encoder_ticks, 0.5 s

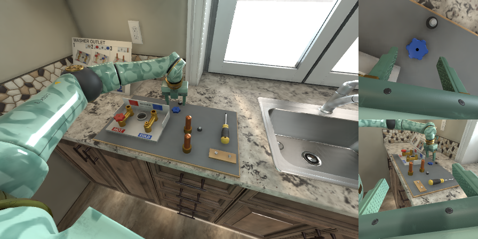R joints 3 40 40 125 -83 101 -91, 340 -293 266, 30 95 -7, 91 -27 31, 110. L joints 93 33 -91 71 -132 94 29, 632 249 74, 23 7 -97, 31 -95 0, 68. Torso joints 345. Base. Camera 140 31 472, 67 27 -69, 38 -93 0
2083,2501,2500,3465,1105,3192,1016,110,3109,2424,1013,2854,550,3114,2381,68,345,0,0,2048

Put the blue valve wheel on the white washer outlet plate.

2083,2501,2500,3465,1105,3192,1016,110,3061,2405,1014,2807,547,3063,2380,68,345,0,0,2048
